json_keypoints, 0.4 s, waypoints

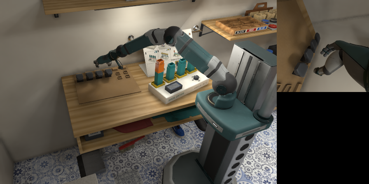R 509 -634 953, -12 -63 -77, 97 -25 5, 57, tips 15 11 124, 24 83 125, 6 82 125. Base. Camera 784 660 1751, -30 -73 -62, -93 37 1
{"arm": {"points": [523.9, -558.2, 1044.5, 472.5, -624.4, 950.5, 546.5, -643.4, 954.5], "thumb": [14.8, 11.0, 124.2], "index": [24.0, 82.5, 125.3], "middle": [6.3, 82.4, 125.0]}, "base": [0.0, 0.0, 0.000]}

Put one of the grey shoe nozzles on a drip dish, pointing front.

{"arm": {"points": [576.0, -583.0, 1003.4, 527.7, -667.8, 923.7, 603.7, -676.7, 923.9], "thumb": [14.9, 11.3, 124.2], "index": [23.9, 83.3, 125.3], "middle": [6.3, 82.5, 125.0]}, "base": [1.6, 0.0, 0.000]}
